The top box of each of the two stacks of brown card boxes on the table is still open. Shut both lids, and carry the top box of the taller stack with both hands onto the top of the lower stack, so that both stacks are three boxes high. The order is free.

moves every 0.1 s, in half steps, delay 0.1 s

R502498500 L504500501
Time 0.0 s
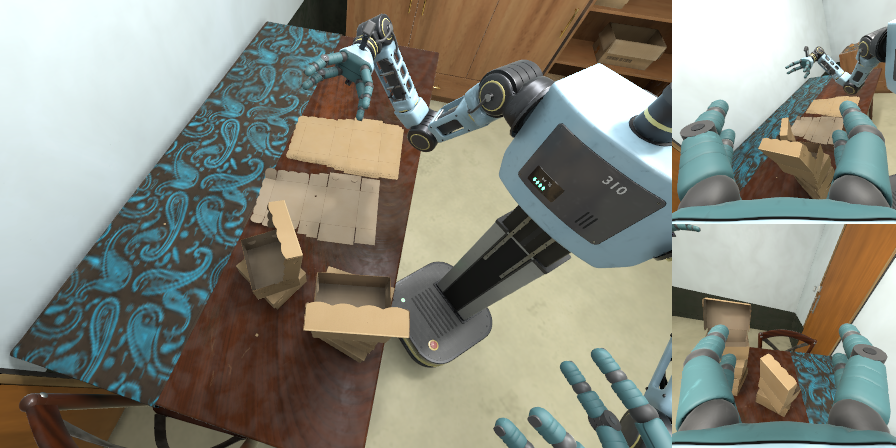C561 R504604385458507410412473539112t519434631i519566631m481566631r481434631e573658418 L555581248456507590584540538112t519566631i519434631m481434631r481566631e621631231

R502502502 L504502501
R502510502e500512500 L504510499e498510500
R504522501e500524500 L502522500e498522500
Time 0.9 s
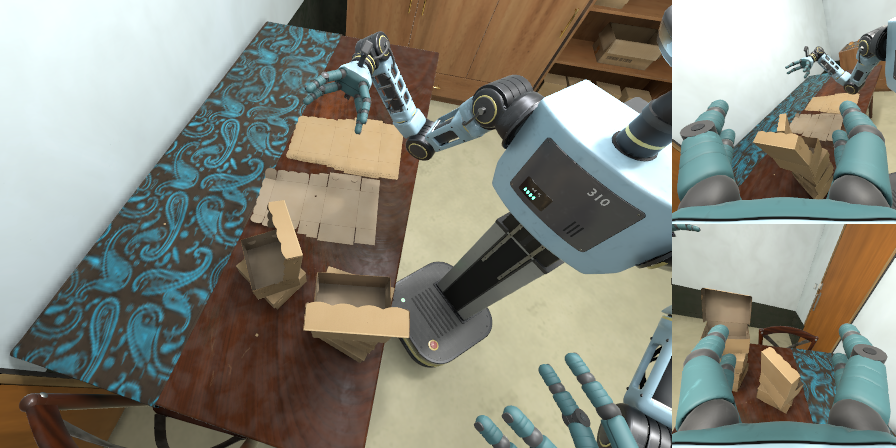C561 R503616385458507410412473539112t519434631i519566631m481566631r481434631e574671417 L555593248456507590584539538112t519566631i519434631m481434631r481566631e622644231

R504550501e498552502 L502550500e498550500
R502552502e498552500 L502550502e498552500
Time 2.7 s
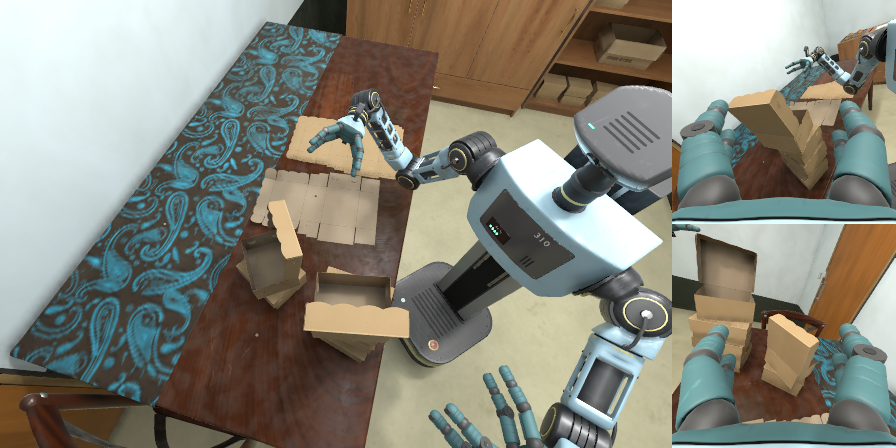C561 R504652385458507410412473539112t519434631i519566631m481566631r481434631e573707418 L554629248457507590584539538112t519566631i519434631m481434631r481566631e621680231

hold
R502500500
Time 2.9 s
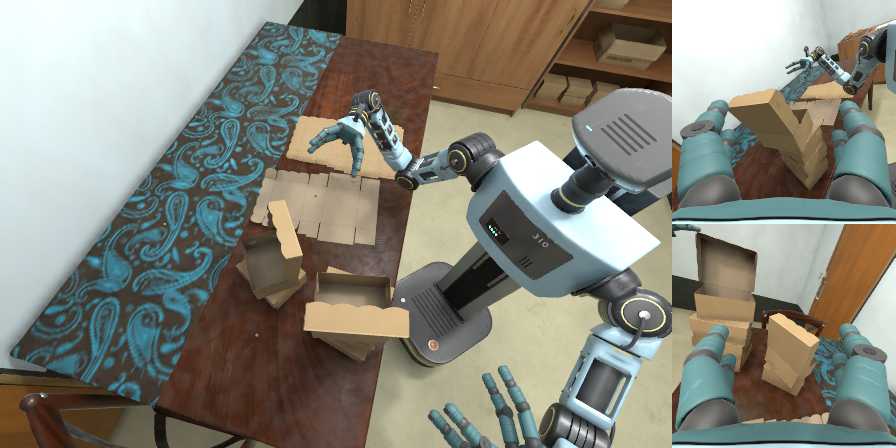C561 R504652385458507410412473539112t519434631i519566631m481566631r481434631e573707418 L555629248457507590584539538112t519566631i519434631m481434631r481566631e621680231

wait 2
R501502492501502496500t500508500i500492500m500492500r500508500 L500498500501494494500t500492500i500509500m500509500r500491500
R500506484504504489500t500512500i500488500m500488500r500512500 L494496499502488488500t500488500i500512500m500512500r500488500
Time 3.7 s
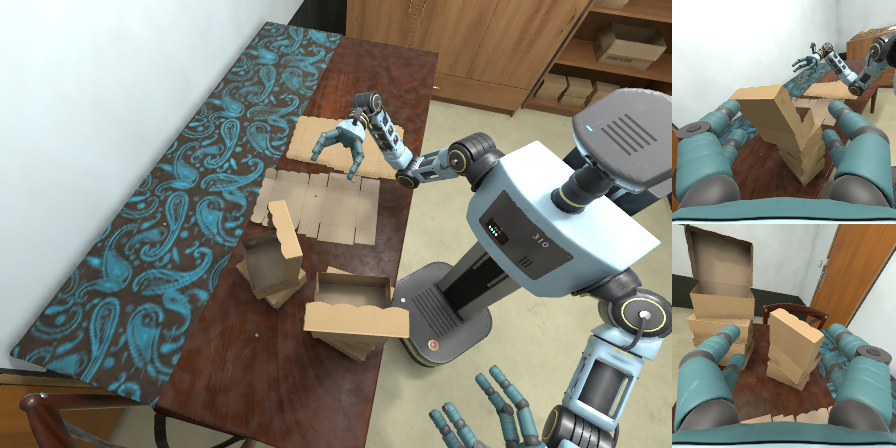C561 R503654380455517412411482542085t519450631i519552631m481552631r481448631e573705421 L552628247449512585584528547085t519550631i519449631m481449631r481551631e623678229

R495518444513512468500i500491501m500491501r500509501 L471488498505470465500t500489500i500511500m500511500r500489500
R495518442513512468500i500497500m500497500r500503500 L469488499505470465500t500489500i500511500m500511500r500489500
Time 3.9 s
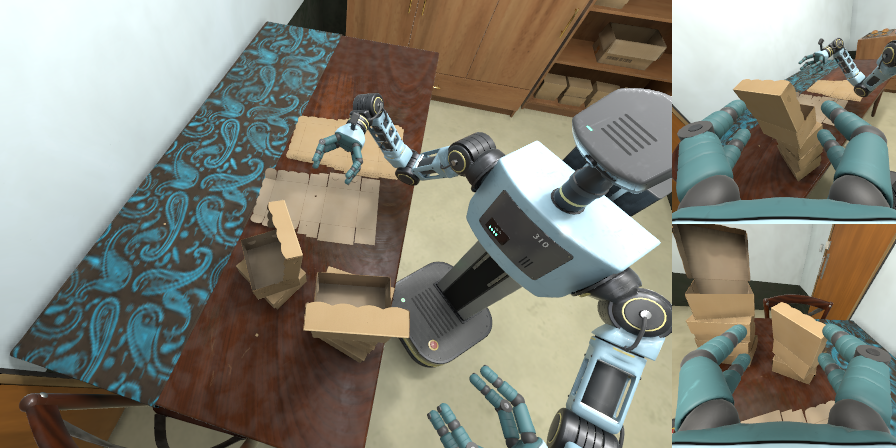C561 R502656374454526415411490545071t519457631i519544632m481544632r481456632e572703423 L548627247442518579581517556069t519542631i519457631m481457631r481543631e623676228

R493518440513512468500t500506500i500491500m500491500r500509500 L467488499503468465500t500489500i500511500m500511500r500489500
R493518440513512466500t500514499i500480498m500480498r500520498 L465488499503468465500t500489500i500511500m500511500r500489500
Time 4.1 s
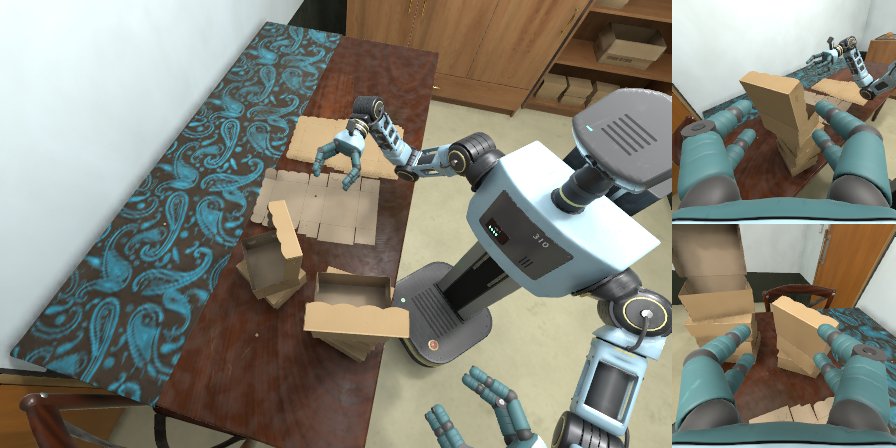C561 R501657370454532417412495547069t519458631i519543632m481543632r481457632e570701426 L546627247439522576579510561058t519536631i519462631m481462631r481538631e623673226

R493520438513512466500t500499499i500501499m500501499r500499499 L464488502503470467500t500495500i500505500m500505500r500495500
R493520438511512466500t500494500 L462488502505470467500t500496500i500505500m500505500r500495500
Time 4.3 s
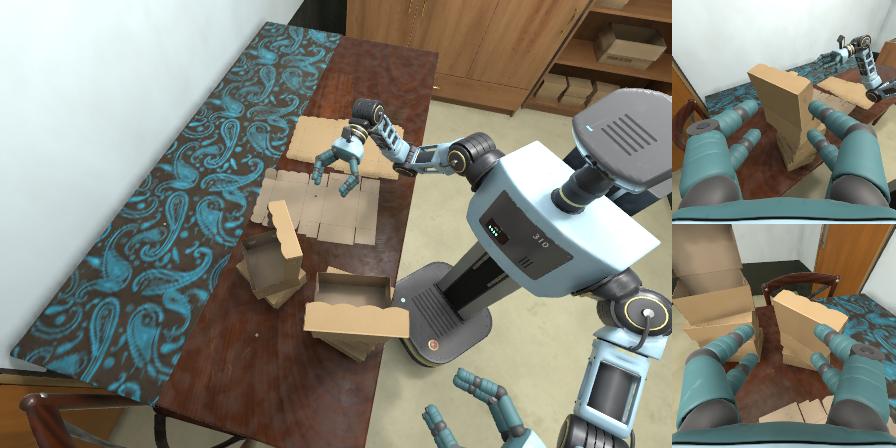C561 R501659365455539420413502550050t519466631i519532631m481532631r481468631e567697428 L543626247435528570574502568046t519530631i519468632m481468632r481532632e622670226

R491520441511510468500i500510500m500510500 L460490502505470465500t500497499i500504499m500504499r500496499
R491520443513510468500r500495500 L458492502503468465500t500493498i500510498m500510498r500490498
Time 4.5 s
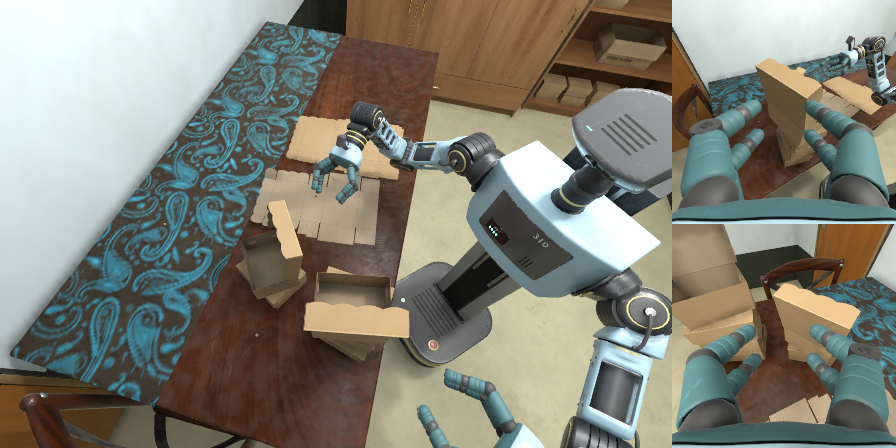C561 R500661360457546423415509553064t519459631i519539631m481539631r481461631e564693430 L539625247432534565568494573043t519528631i519469632m481469632r481531632e621666225

R491520445513512468500 L458494504503468465500t500498499i500504499m500504499r500496499
R492520447513512466500 L457496507503468465500t500502500i500500501m500500501r500500501
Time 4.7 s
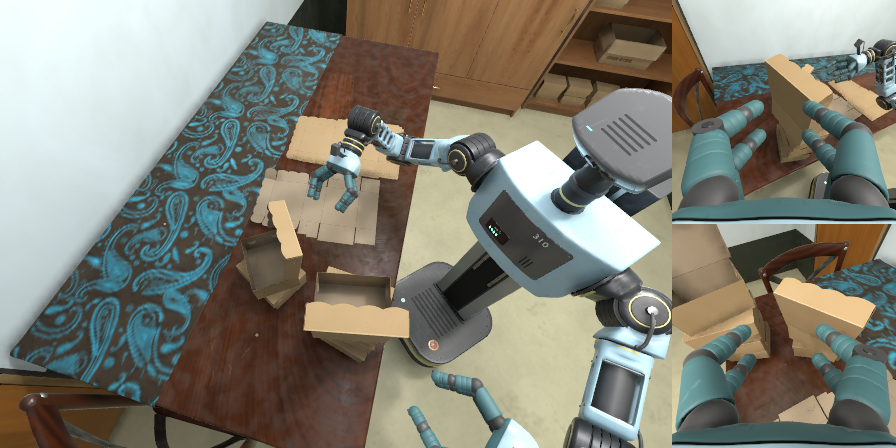C561 R499663355459553426418515555067t519458631i519541631m481541631r481458631e559688432 L536625247430540559560487579034t519525630i519474630m481474630r481526630e619662225

R490518449513512466500 L457498507503470465500t500503501i500498501m500498501r500502501
R489518453513512468500e445432496 L455500507503470465500
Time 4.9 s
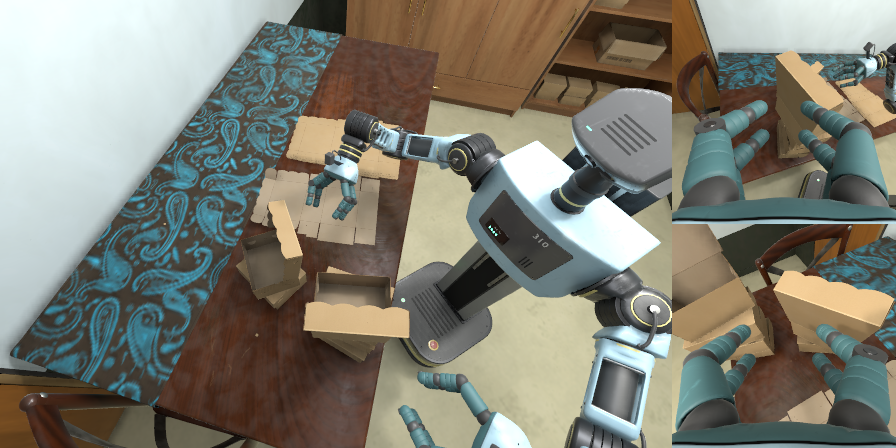C561 R498665351462560429422520559068t519458631i519542631m481542631r481458631e555682433 L532625247430547554551481584036t519526630i519474631m481474631r481526631e616658226

R488518459513512468500e447442484 L455504509503470467500
R488518463513512468500 L453506511503468467500
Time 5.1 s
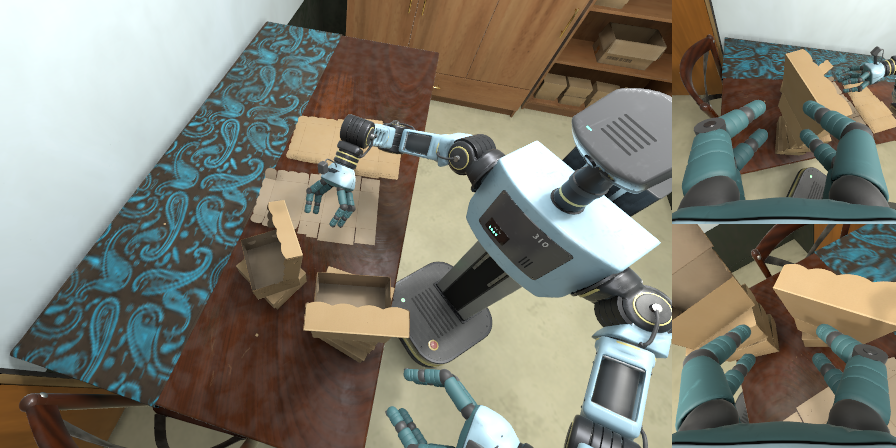C561 R497667347466566433426525562068t519458631i519542631m481542631r481458631e550677432 L528625248431554548542475587038t519527631i519473631m481473631r481527631e613654228

R489516469513512468500 L453510513503468467500
R490516473511512468500 L454512515503470465500
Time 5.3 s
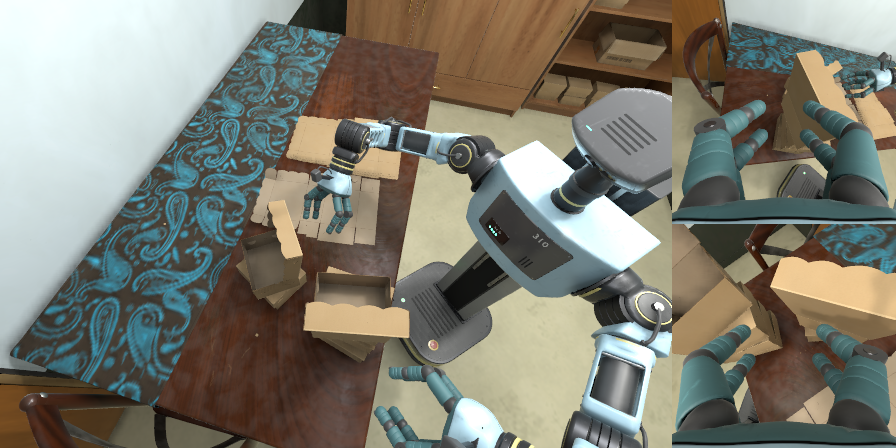C561 R495669343472573438432531567068t519458631i519542631m481542631r481458631e546674429 L523626249433561542529470591038t519527631i519473631m481473631r481527631e610650230

R491512481510510472500 L460514514503474469500
R494510487509508476500 L468512513502478475500
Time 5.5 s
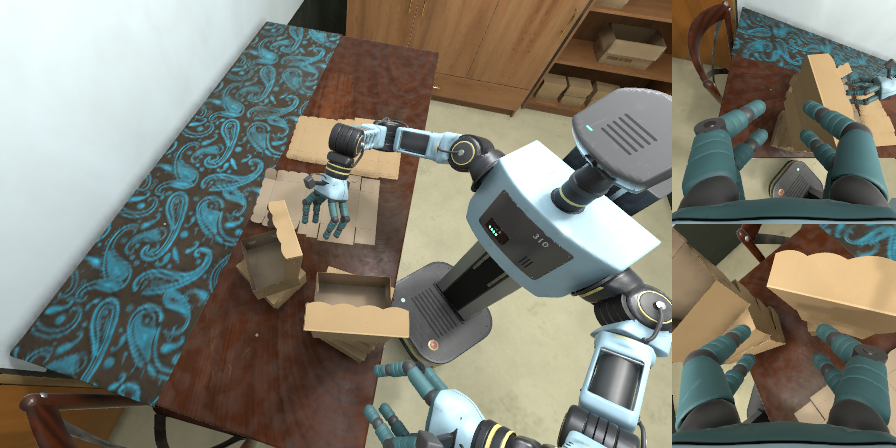C561 R495670342475576440436534569068t519458631i519542631m481542631r481458631e543673426 L520627250435566538521467592038t519527631i519473631m481473631r481527631e607646233

R499504492 L481508509
R501500496503502493500
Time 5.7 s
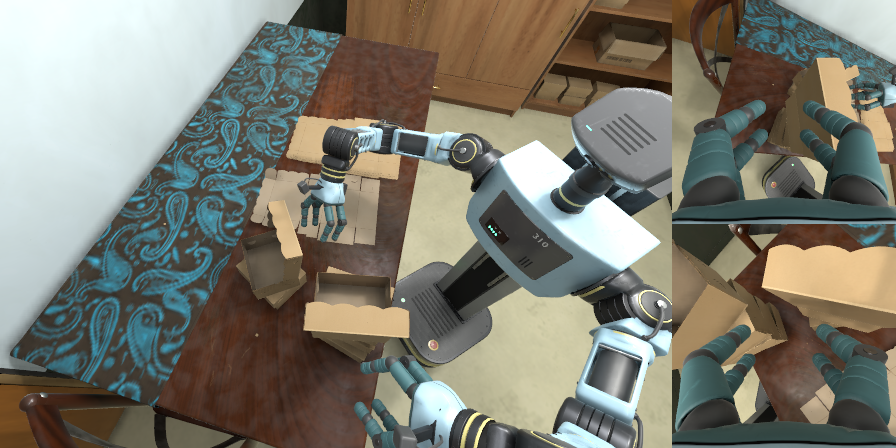C561 R494671341479579442440536571068t519458631i519542631m481542631r481458631e541672423 L517629251438570535513465593038t519527631i519473631m481473631r481527631e605644235

hold
L504500499
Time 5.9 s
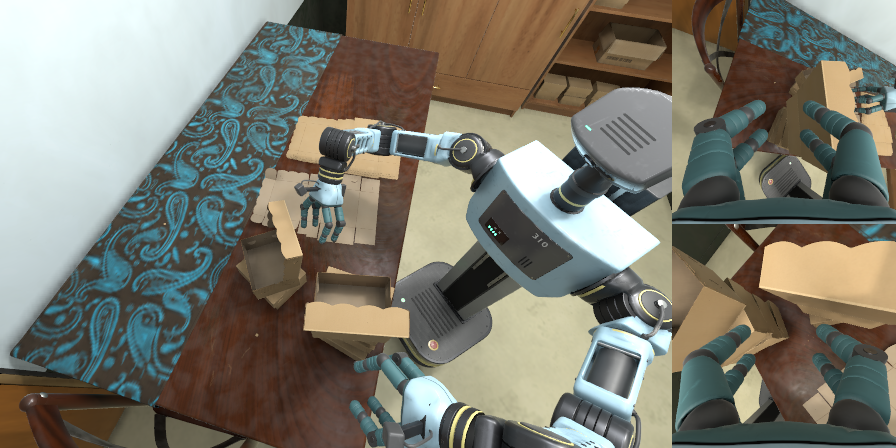C561 R494671341480580443441537572068t519458631i519542631m481542631r481458631e541672423 L516629251439571534511465593038t519527631i519473631m481473631r481527631e604643235

hold
hold
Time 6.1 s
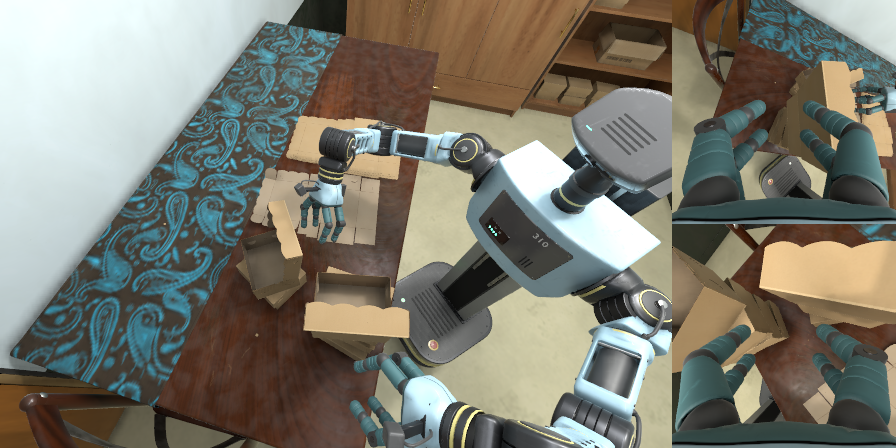C561 R494671341480580443441537572068t519458631i519542631m481542631r481458631e541672423 L516629251438571534511465593038t519527631i519473631m481473631r481527631e604643235

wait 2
R506498499 L506498499
hold
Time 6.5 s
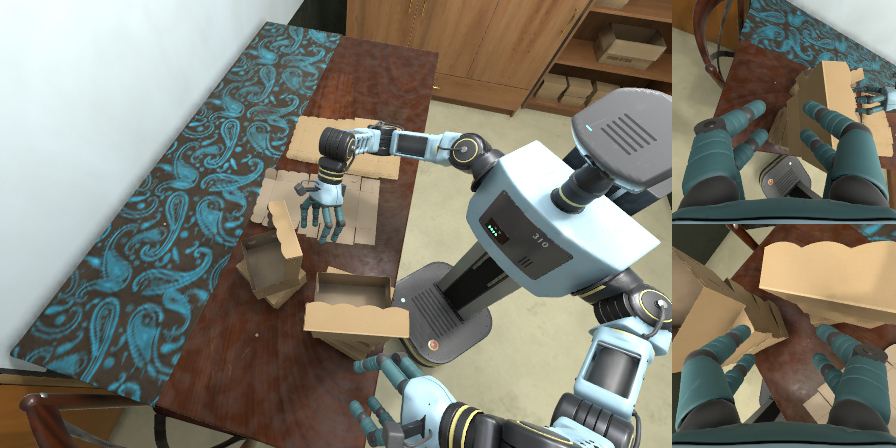C561 R494671341480580443441537572068t519458631i519542631m481542631r481458631e541672423 L516629251438571534511465593038t519527631i519473631m481473631r481527631e604643235

hold
hold
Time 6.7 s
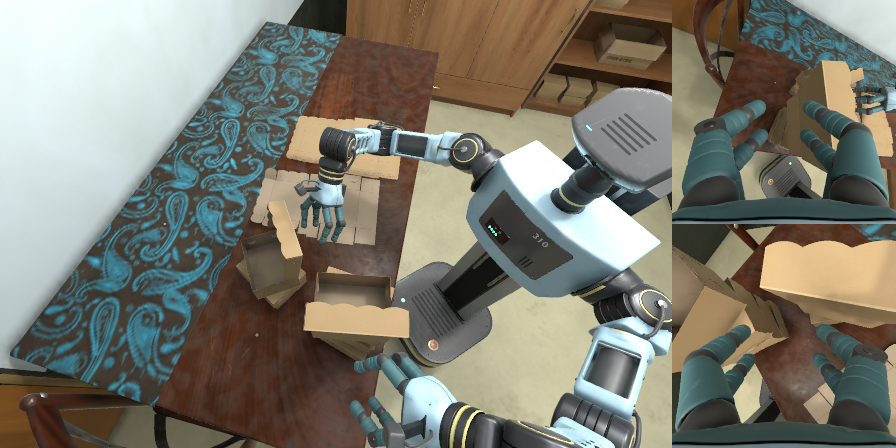C561 R494671341480580443441537572068t519458631i519542631m481542631r481458631e541672423 L516629251438571534511465593038t519527631i519473631m481473631r481527631e605643235

hold
R504498501 L497502505501494494500
R504496501498500502500 L489508508502488488500
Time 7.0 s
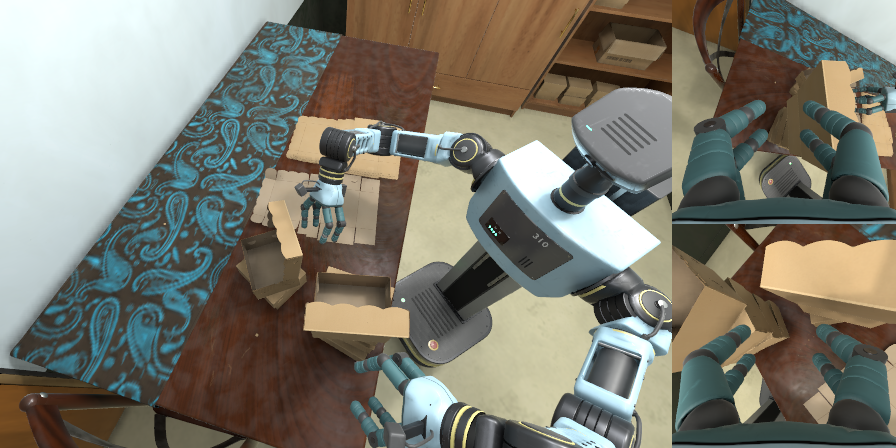C561 R494671341480580443441537572068t519458631i519542631m481542631r481458631e541672423 L516629251438571534510465593038t519527631i519473631m481473631r481527631e604643235

R507498503 L478516514503484481500
R507500503500500500500 L472522518503480477500
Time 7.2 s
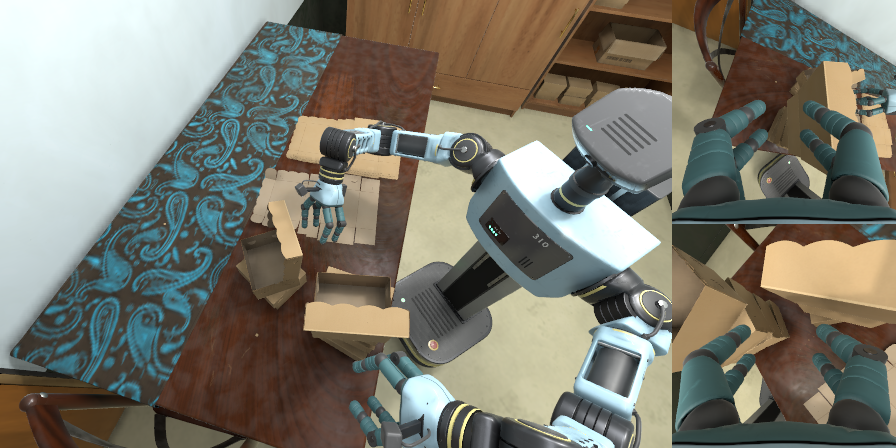C561 R494671341480579443441537572068t519458631i519542631m481542631r481458631e541672423 L515630251440574532506464593038t519527631i519473631m481473631r481527631e603642237

L470522519503480477500
R504498499502500498500 L476520518501482482500
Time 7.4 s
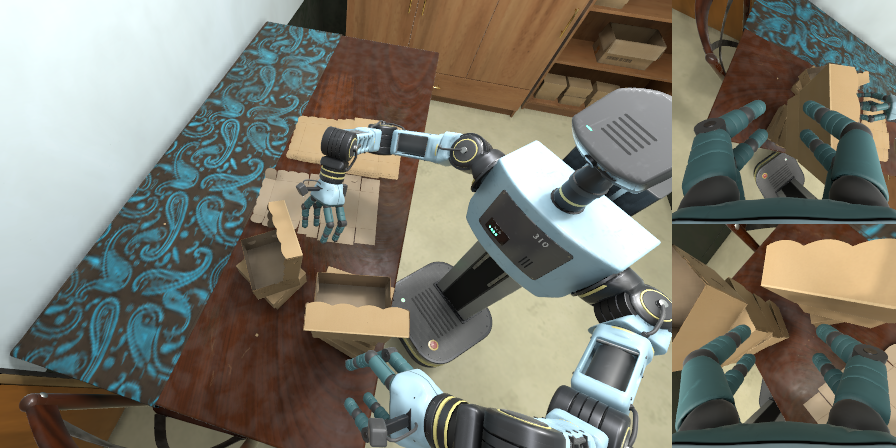C561 R495671341480579443441537572068t519458631i519542631m481542631r481458631e541672424 L512632253444577530498463593038t519527631i519473631m481473631r481527631e600639240

R491498495 L487512520500488488500
R478496489 L496506529
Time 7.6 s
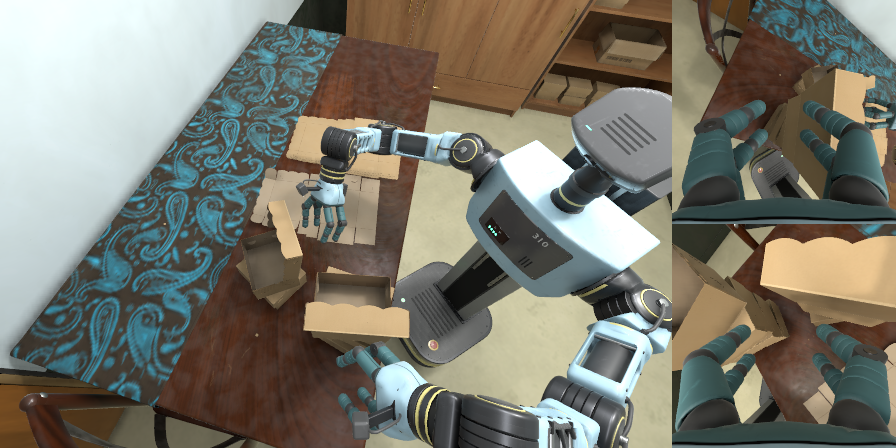C561 R494671341480580443441537572068t519458631i519542631m481542631r481458631e541672423 L510634255447580527491463592038t519527631i519473631m481473631r481527631e599638242

R470498486 L503504536
R463500485 L504504540
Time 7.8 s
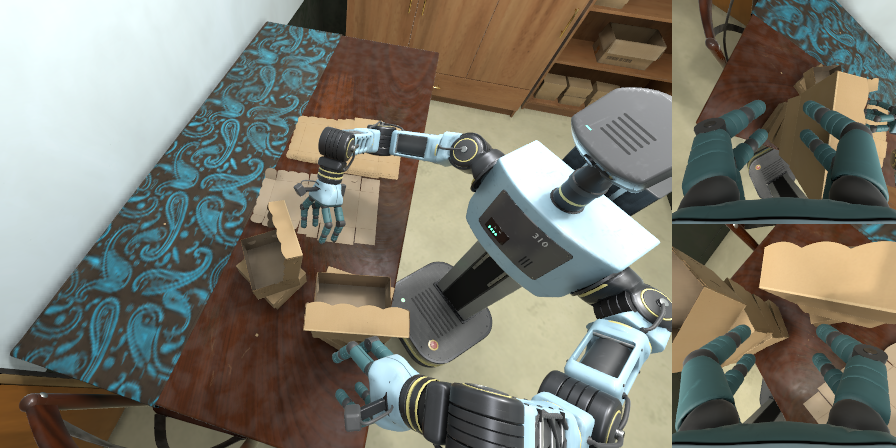C561 R492671340481580443441537572068t519458631i519542631m481542631r481458631e539672421 L510634257447581526490463592038t519527631i519473631m481473631r481527631e598638243

R461502484 L507504543
R459504484 L507504545
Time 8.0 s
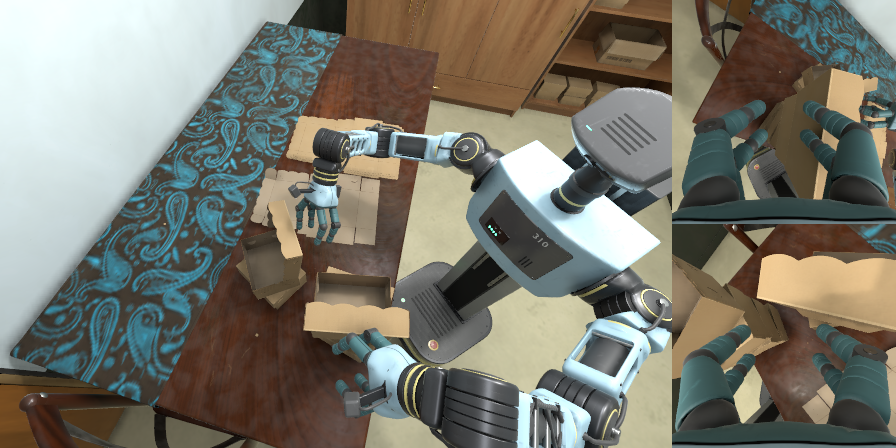C561 R489671339481580443441537572068t519458631i519542631m481542631r481458631e538672418 L510634260447581526489463592038t519527631i519473631m481473631r481527631e598639244

R457506482 L508508549
R453508481 L506510554
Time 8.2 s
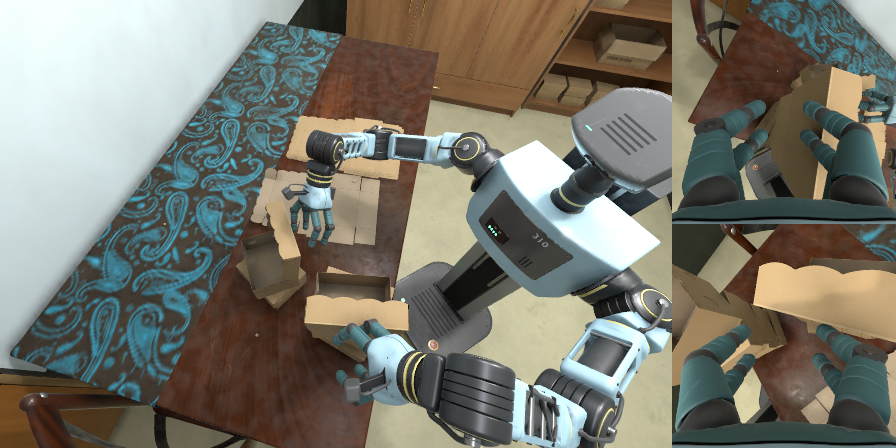C561 R485672337481580443441537572068t519458631i519542631m481542631r481458631e536672416 L510635265447581526489463592038t519527631i519473631m481473631r481527631e597640244

R446514478 L507516560
R442522477 L508522566
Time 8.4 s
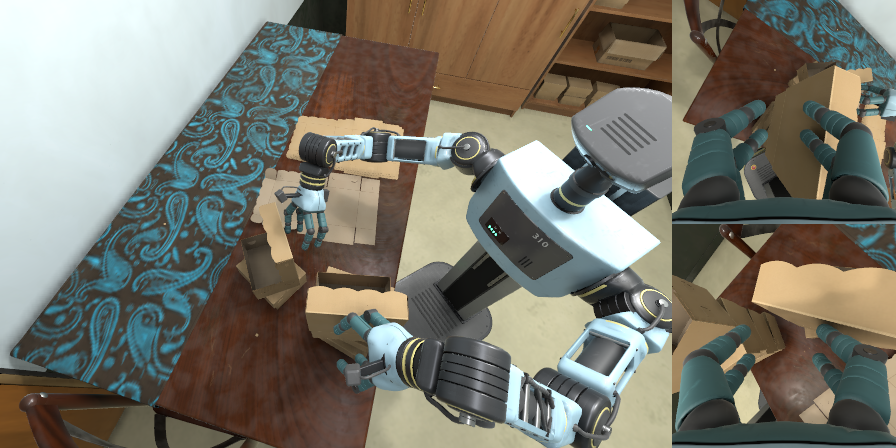C561 R481673336481580443441537572068t519458631i519542631m481542631r481458631e535672413 L510636269447581526489464593038t519527631i519473631m481473631r481527631e596642245

R438532475 L509532569
R435540474 L507540572
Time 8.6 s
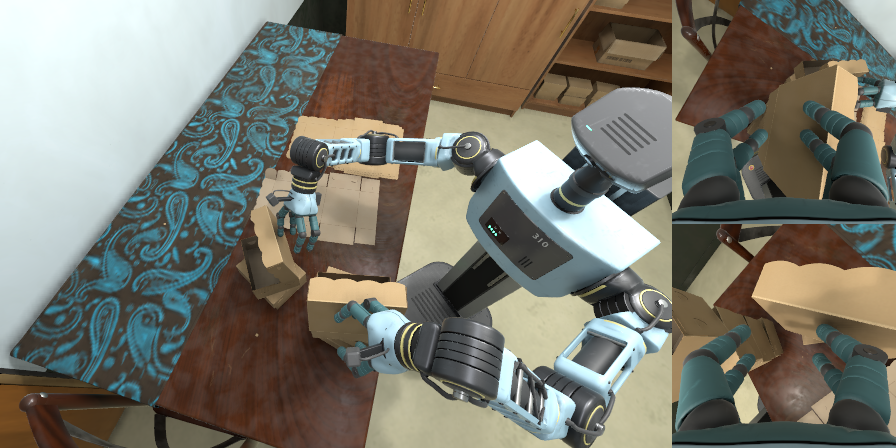C561 R476675334481580443441537572068t519458631i519542631m481542631r481458631e533671409 L511638274447581526489464593038t519527631i519473631m481473631r481527631e596644245

R437550473 L507552570e495534505
R442558477 L508560564
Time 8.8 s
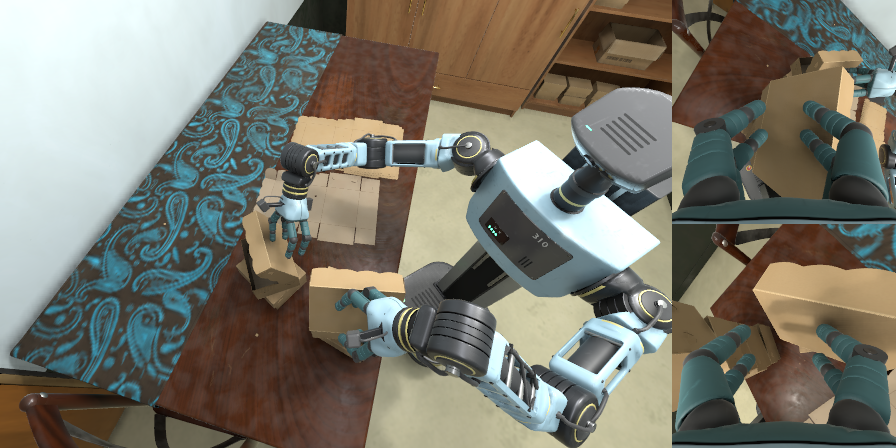C561 R469679332481580443441537572068t519458631i519542631m481542631r481458631e532671405 L511643282447581526489464593038t519527631i519473631m481473631r481527631e595647246

R451562481 L509564555
R459562484 L507564545
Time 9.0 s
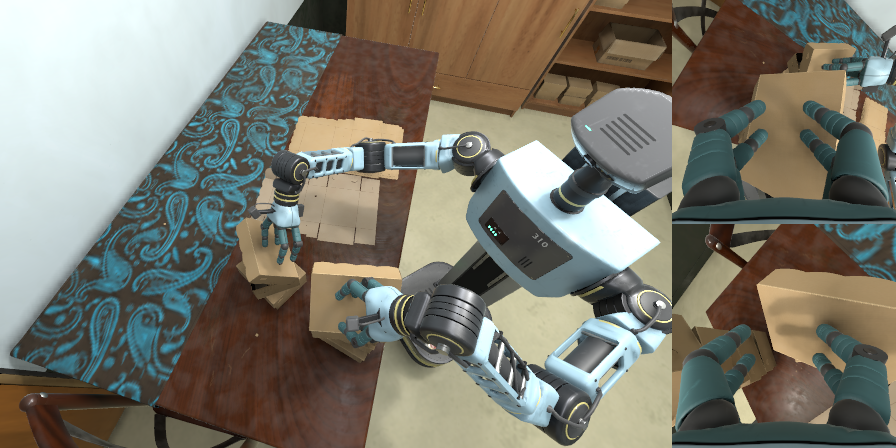C561 R465683330481580443441537572068t519458631i519542631m481542631r481458631e531672402 L511647285447581526489464593038t519527631i519473631m481473631r481527631e595650246

R470554488 L505554536
R478544491 L506540525
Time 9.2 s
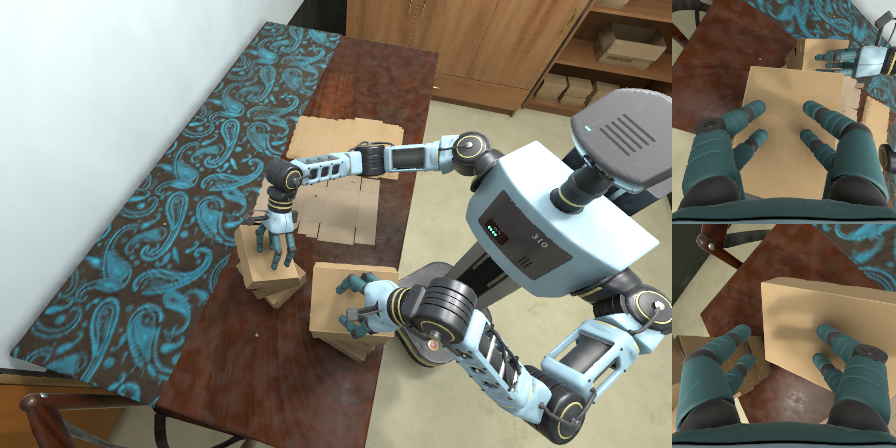C561 R462688329481580443441537572068t519458631i519542631m481542631r481458631e531673400 L512652289447581526489464592038t519527631i519473631m481473631r481527631e595654246

R487532494 L505526517
R491522495 L504518512
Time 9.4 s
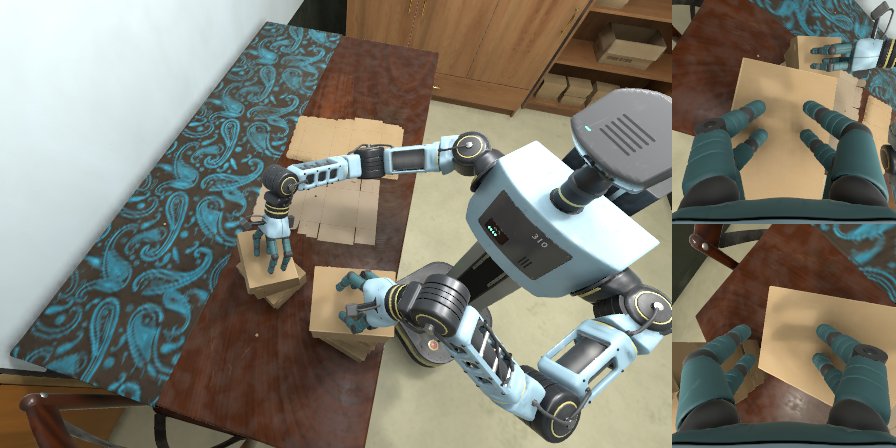C561 R460692329481580443441537572068t519458631i519542631m481542631r481458631e531673399 L512655291447581526489463592038t519527631i519473631m481473631r481527631e595655246

R495514497 L503512506
R498508498
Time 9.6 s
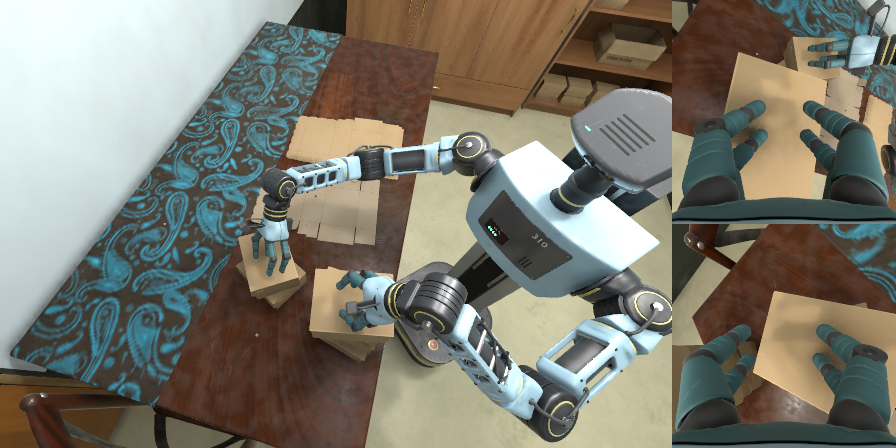C561 R459694328481580443441537572068t519458631i519542631m481542631r481458631e531674399 L512657292447581526489463592038t519527631i519473631m481473631r481527631e595656246

R502504498 L504502501
Rm500501500 Lm500499500
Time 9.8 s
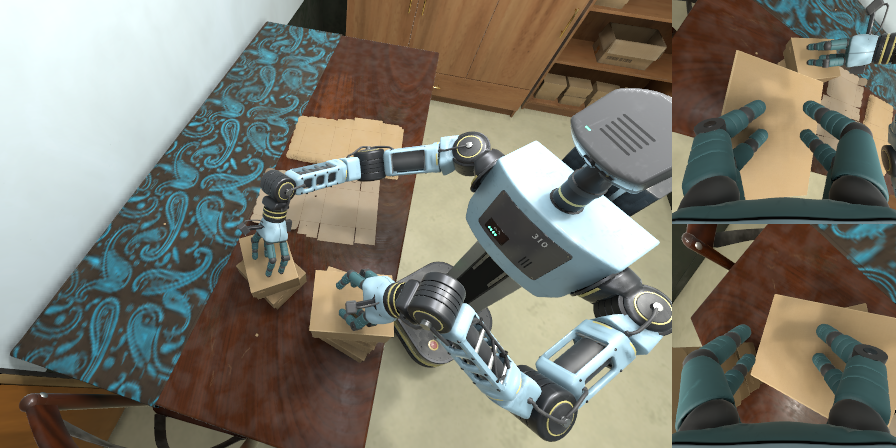C561 R459694328480580443441537572068t519458631i519542631m481541631r481458631e531674398 L512657292447581526489463592038t519527631i519473631m481474631r481527631e595656246

hold
hold
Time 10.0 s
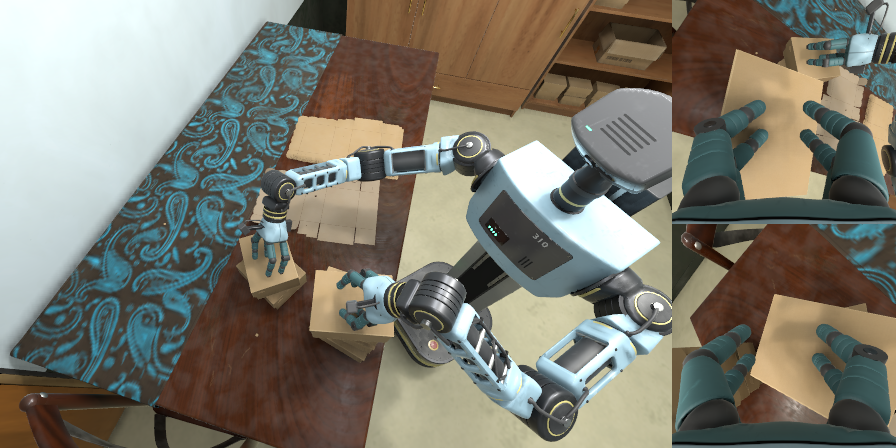C561 R459694328480580444441536572068t519458631i519542631m481541631r481458631e531674398 L512657293447581526489463592038t519527631i519473631m481474631r481527631e595656246

Rm500502500 Lm500498500
hold
R506492497497502496500t500512500i500488500m500489500r500512500 L510492500498500500500t500498500i500504499m500502500r500496499
R509474495495504491500 L525476502492502501500t500493498i500511497m500510498r500489497
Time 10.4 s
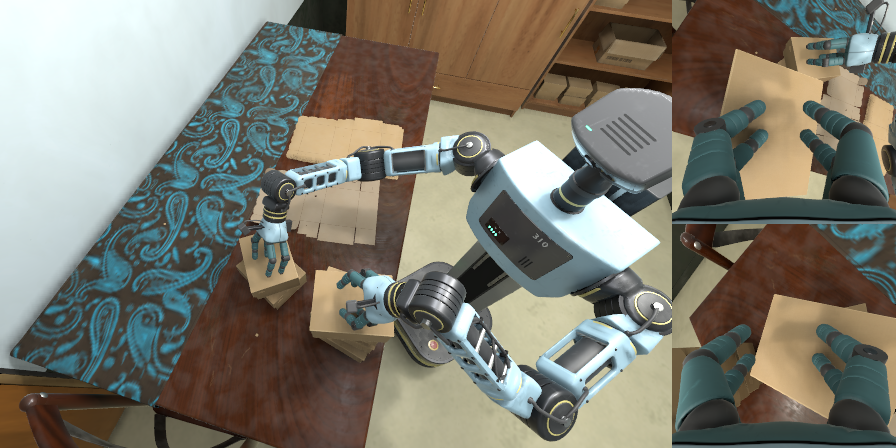C561 R459694328480580444441536572067t519458631i519541631m481541631r481458631e531674398 L512657293448581526489464593038t519527631i519473631m481474631r481527631e595656246

R514452488491508481500t500502500i500496500m500496500r500504500 L550466507482504503500t500488497i500519494m500518495r500481494
R523434478488512474500t500509498i500484497m500483497r500516497 L582464508470508505500t500487496i500520493m500520493r500480493
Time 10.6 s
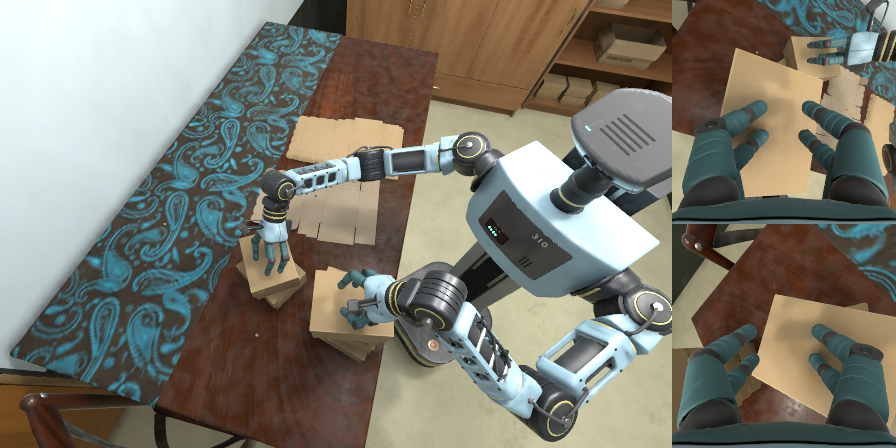C561 R459693328482580443443539572049t519468631i519533631m481533631r481467631e531672398 L514655293447582524490466593027t519523630i519479630m481479630r481521630e595655246

R529428467483516466500t500503500i500497500m500497500r500503500 L604478508462510506500t500504502i500493502m500494502r500507502
R532430461482518462500t500508498i500489498m500490498r500510498 L614496505458510506500t500508503e527484464
